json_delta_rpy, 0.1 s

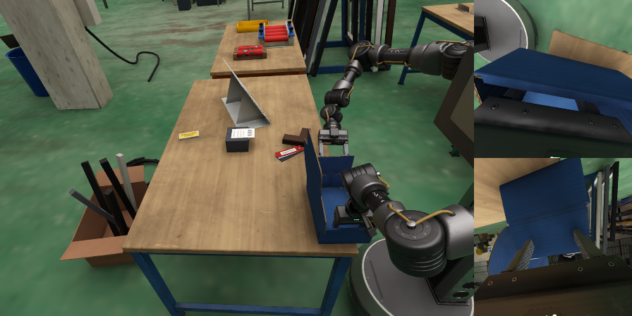R 449 -154 921, 8 93 -37, -100 9 0, 79. L 431 85 796, 0 -9 -100, 100 3 0, 79. Base. Camera 713 655 1633, 11 -75 -65, -99 -7 -9

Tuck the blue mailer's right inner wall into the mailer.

{"right": {"position": {"x": 1.8, "y": 15.7, "z": -4.3}, "rotation": {"roll": 1.3, "pitch": 0.0, "yaw": 1.5}}}
